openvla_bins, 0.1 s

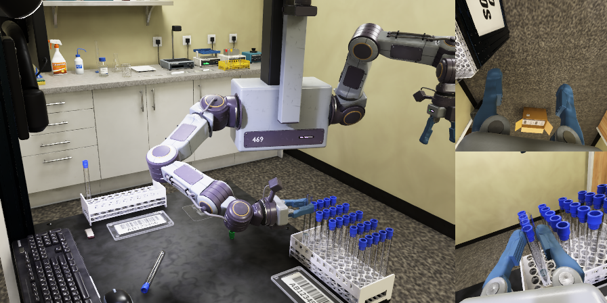R 195 136 1051, 95 -9 29, 30 34 -89, 14. L 558 -34 1112, -1 94 35, 98 -5 17, 72. Base. Camera 673, 1 -94 -35

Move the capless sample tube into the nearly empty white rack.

123 123 124 128 128 128 0 128 128 128 128 128 128 255 128 128 128
